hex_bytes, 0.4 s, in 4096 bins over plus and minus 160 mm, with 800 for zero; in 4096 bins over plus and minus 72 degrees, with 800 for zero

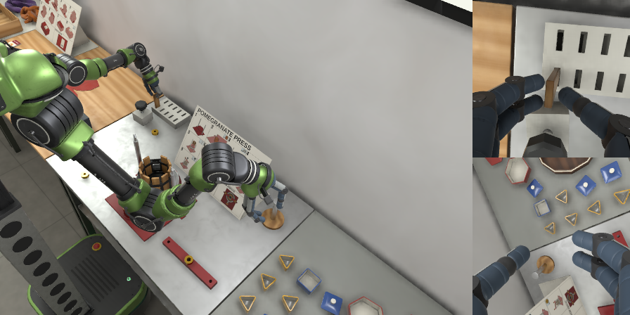R 140 814 534, 36 92 -12, -86 28 -43, 42, tips 0 -30 145, 12 29 147, -12 29 146. L -328 1174 1429, 7 98 17, 73 7 -68, 14, tips 0 16 145, 12 -15 147, -12 -15 146. Base. Camera 1291, 5 75 66, 100 -6 0

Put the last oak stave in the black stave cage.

800800800800800800AA68008008008008008008008008007F181E84A800800800F488007D380D8008397FF800835801800800800
